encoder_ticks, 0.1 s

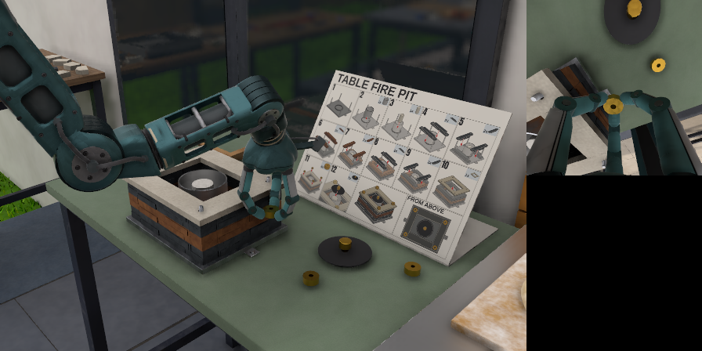R joints 40 19 86 31 -79 129, 464 -250 105, 1 -1 -100, -98 -21 -1, 23, tips 0 -20 151, 16 10 151, -17 10 151. Torso joints 826. Base. Camera -330 -630 603, 81 40 -44, 44 -90 -2
2504,2270,3024,2402,1148,3517,23,0,-20,151,16,10,151,-17,10,151,826,0,0,2048

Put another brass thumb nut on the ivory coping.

2492,2240,3172,2429,1001,3521,8,0,-4,143,-4,-2,138,4,-3,138,826,0,0,2048
